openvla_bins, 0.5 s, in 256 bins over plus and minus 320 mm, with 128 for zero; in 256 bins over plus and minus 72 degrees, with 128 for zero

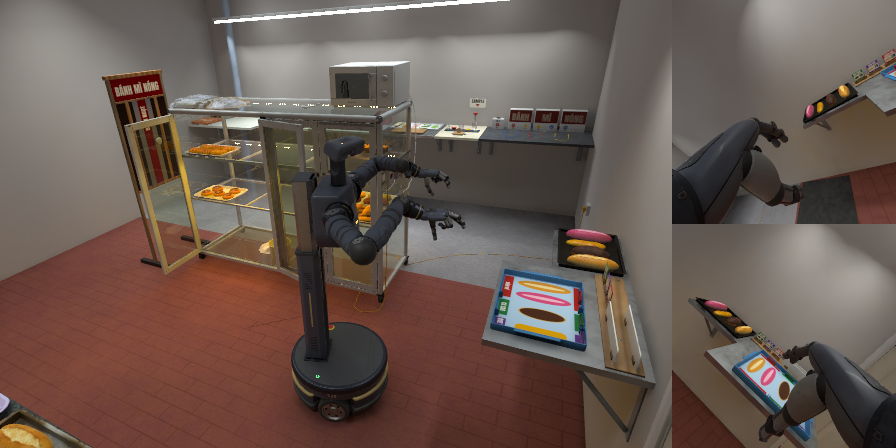R 443 29 1615, 54 79 28, 83 -44 -36, 96, tips 15 -12 123, 24 105 124, 6 106 125, -10 40 66, -22 39 60. L 518 -174 2044, 54 79 28, -83 44 35, 68, tips 15 -5 124, 24 -88 126, 6 -88 125, -10 -40 66, -21 -39 60. Base. Camera 959, -5 -91 -42

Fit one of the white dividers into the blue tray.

128 128 128 128 128 128 255 128 128 128 128 128 128 128 128 128 128 128 128 128 128 128 128 128 128 128 128 128 180 128 128 128 128 128 128 128 128 128 128 128 128 128 128 128 161 127 120
